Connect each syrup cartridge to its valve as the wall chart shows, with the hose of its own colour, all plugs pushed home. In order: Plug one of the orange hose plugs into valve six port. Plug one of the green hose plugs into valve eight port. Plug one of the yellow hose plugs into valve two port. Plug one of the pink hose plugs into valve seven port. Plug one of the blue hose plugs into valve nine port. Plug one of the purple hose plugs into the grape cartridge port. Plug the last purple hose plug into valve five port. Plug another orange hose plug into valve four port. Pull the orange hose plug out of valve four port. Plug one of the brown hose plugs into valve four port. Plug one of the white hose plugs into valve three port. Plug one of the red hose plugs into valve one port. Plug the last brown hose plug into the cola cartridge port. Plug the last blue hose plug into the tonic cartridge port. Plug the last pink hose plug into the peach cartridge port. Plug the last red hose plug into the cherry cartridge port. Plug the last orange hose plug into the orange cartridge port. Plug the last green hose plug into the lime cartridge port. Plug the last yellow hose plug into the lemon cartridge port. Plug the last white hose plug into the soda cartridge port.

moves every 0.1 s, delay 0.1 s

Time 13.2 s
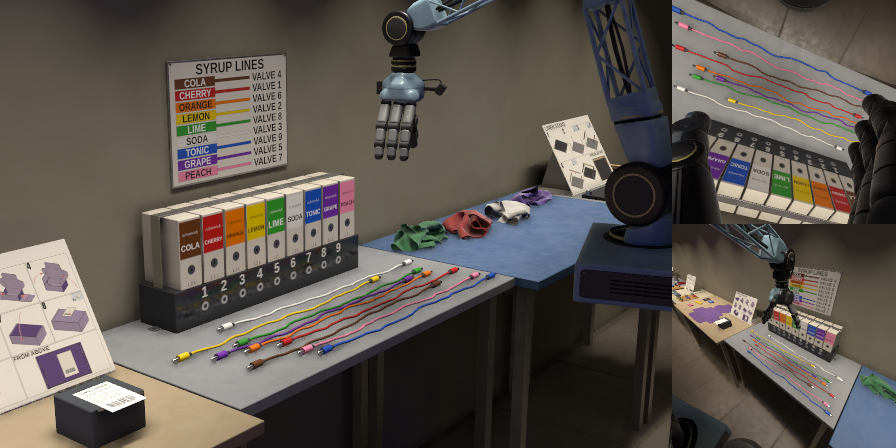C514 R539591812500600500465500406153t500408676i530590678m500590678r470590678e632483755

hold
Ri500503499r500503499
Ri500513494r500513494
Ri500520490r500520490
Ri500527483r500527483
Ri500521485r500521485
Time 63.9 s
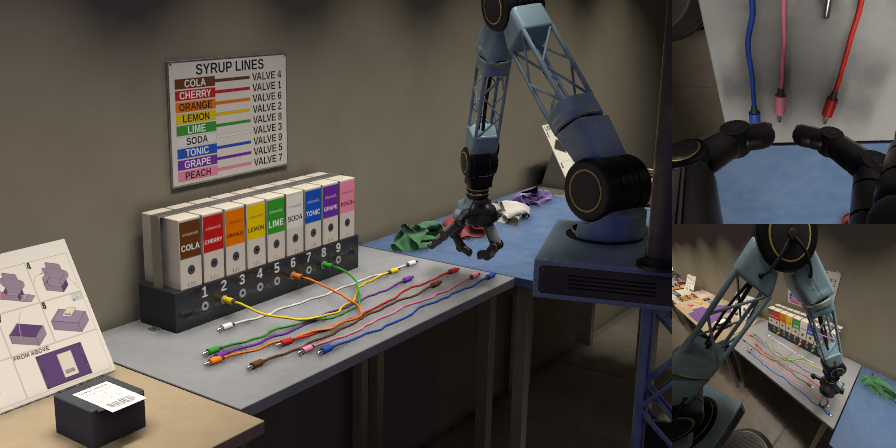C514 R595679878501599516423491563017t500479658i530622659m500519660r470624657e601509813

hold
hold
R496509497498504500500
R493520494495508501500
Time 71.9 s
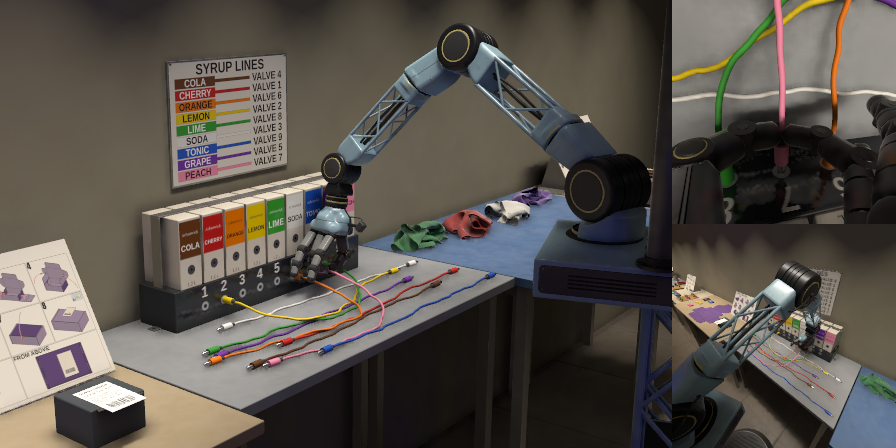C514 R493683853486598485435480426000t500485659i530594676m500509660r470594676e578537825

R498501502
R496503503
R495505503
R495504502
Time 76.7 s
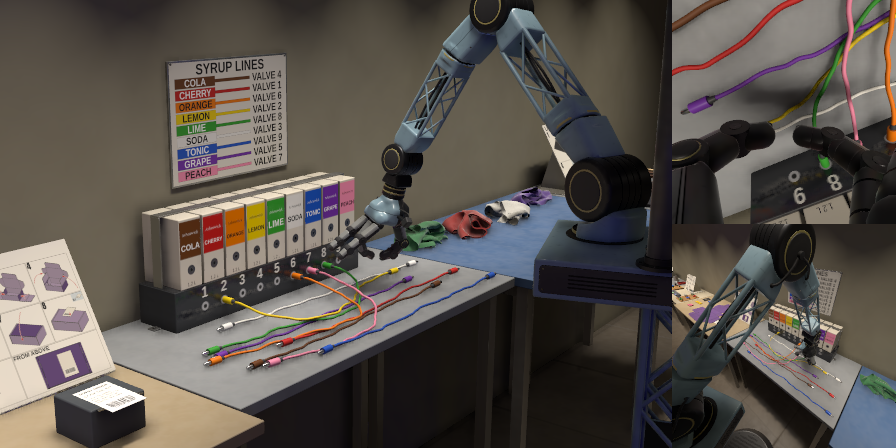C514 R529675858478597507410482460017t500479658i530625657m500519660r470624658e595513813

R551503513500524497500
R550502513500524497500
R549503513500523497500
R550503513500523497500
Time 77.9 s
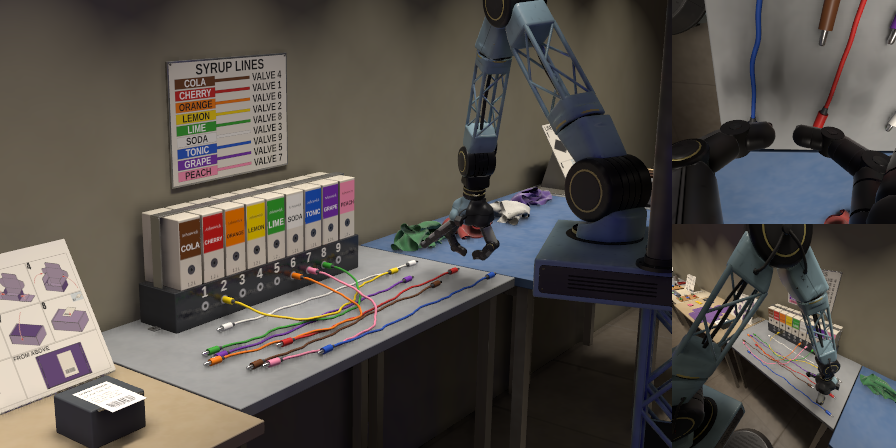C514 R593678875500598518421489560017t500479658i530625657m500519660r470624658e601507810

R529501508499513498500e495504503
R514500504500507499500e496503501
Re497501500
R500500500
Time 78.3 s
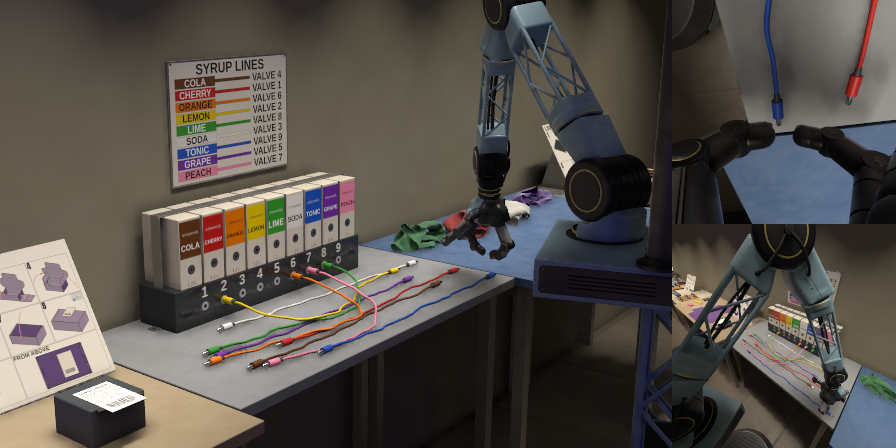C514 R604679878504599516431491572017t500479658i530625657m500519660r470624658e602509812

hold
R500502500
R498510497500498500500
R497520494500496501500
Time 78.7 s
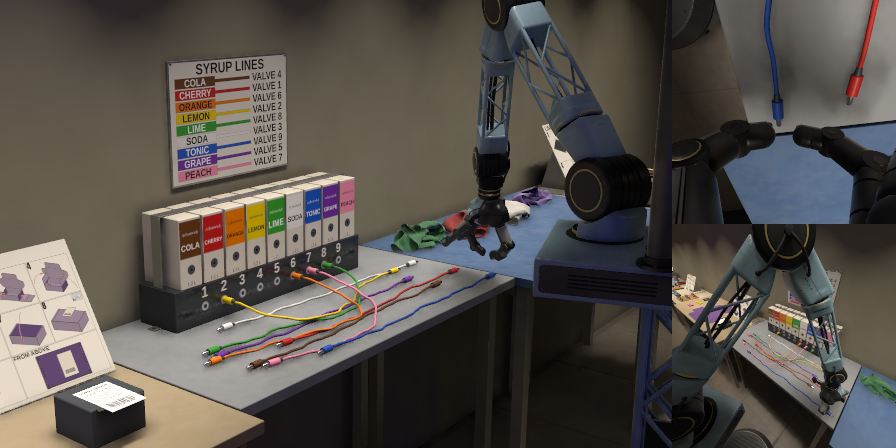C514 R604679878504599516431491572017t500479658i530625657m500519660r470624658e601509812

R496529493500494502500
R497531492501494502500
R497523493501496502500
R497513496500497502500
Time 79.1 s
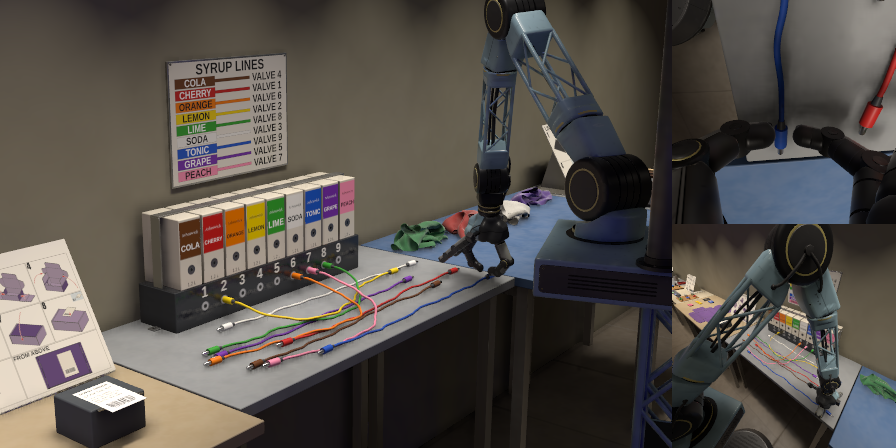C514 R602691874501599517426489566017t500479658i530625657m500519660r470624658e604514820

hold
R501501500
hold
hold
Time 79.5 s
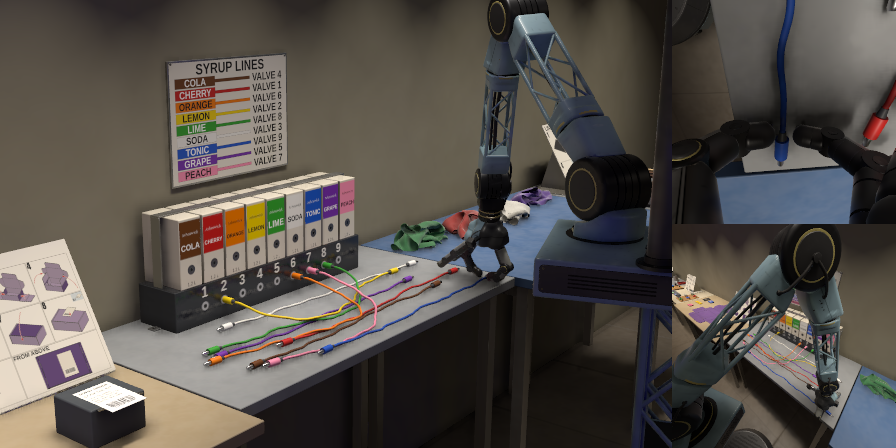C514 R602693874499599517425489565017t500479658i530625657m500519660r470624658e606516823

R500500500
R499501500
R499502500501501500500
R500502500
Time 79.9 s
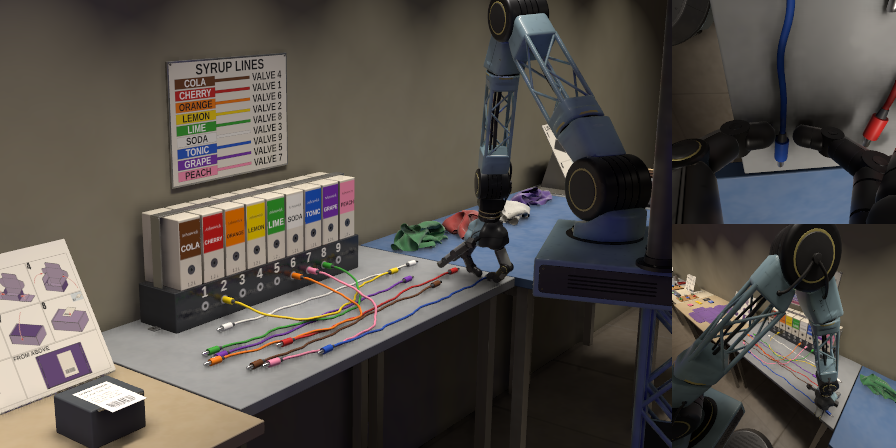C514 R602694874499599517425488565017t500479658i530625657m500519660r470624658e607516824

hold
R500501500
R500502500
R500502500
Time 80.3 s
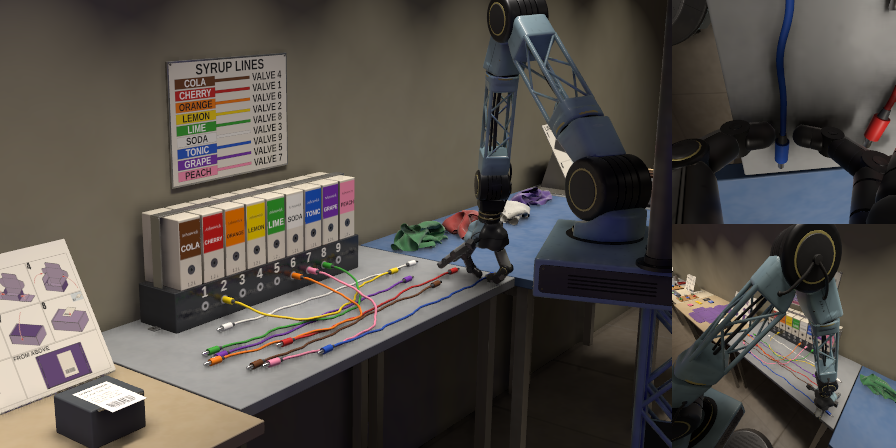C514 R602694874499598518425488565017t500479658i530625657m500519660r470624658e606517824

Rt500501500m500498500
R500501500t500504500m500495500
hold
Rt500504500m500495500
Rt500504500m500495500
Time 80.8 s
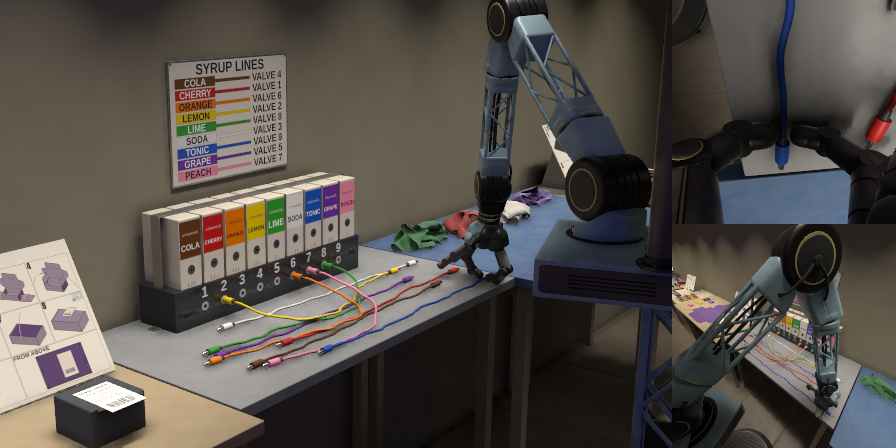C514 R602695874500598518425488565010t500482658i530625657m500515660r470624658e606517824

Rm500495500
Rt500504500m500495500
Rt500504500m500495500
R500501500t500505500m500499500
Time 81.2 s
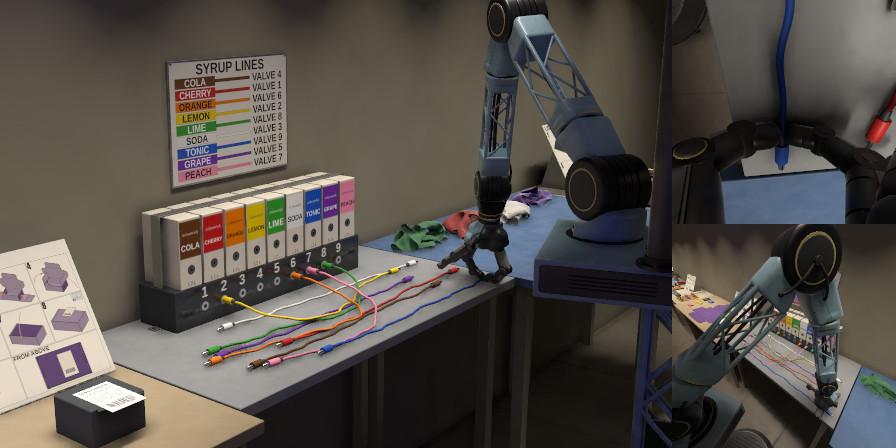C514 R602695874500598518425488565003t500485658i530625657m500511661r470624658e606517824

R500502500t500502499i500499501m500496498
Rt500503497i500495504m500493496r500497503
R500501500i500492507r500493506
Rt500503498i500493506r500491507
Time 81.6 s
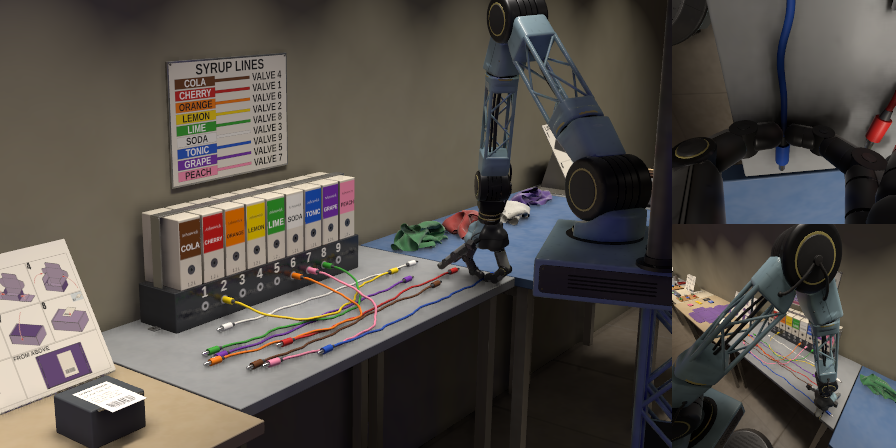C514 R602695874500598518425488565001t500486658i530623658m500510661r470623658e606517824

Ri500492506r500492506
Rt500502499i500496503m500496498r500496503
Rr500496502
Ri500498501r500497502
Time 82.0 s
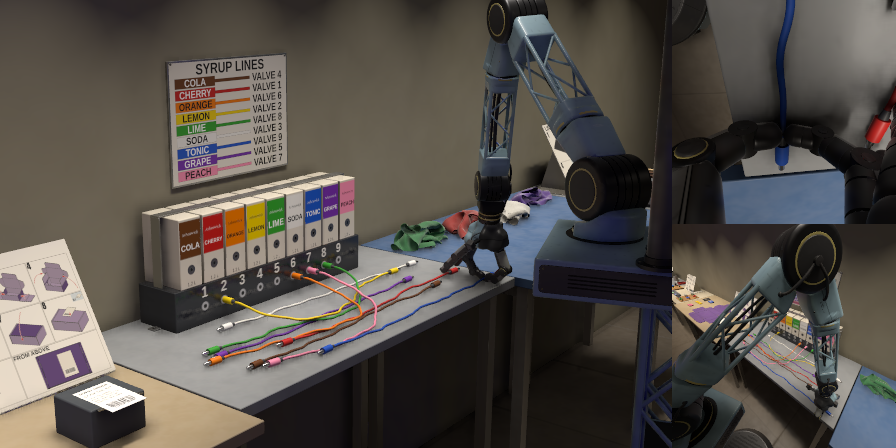C514 R602695874499598518425488565001t500486658i530614666m500510660r470614666e606517824

Ri500498501
Ri500498501m500495498r500498501
R500497500t500503498i500496502m500493497
R500486500i500498501r500500499
